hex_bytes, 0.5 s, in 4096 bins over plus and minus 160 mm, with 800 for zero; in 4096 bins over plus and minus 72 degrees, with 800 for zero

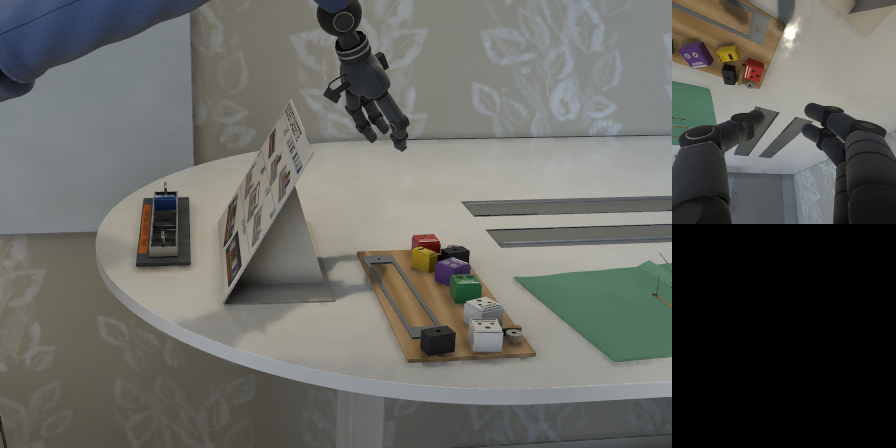R 104 441 1804, 36 87 33, -53 -10 84, 51, tips 0 -37 176, 15 36 178, -15 36 178. Base. Camera 1728, 1 32 95, 100 -2 0

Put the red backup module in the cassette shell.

8824B5D978B5A409C2A99800800800800800800800800800800800800
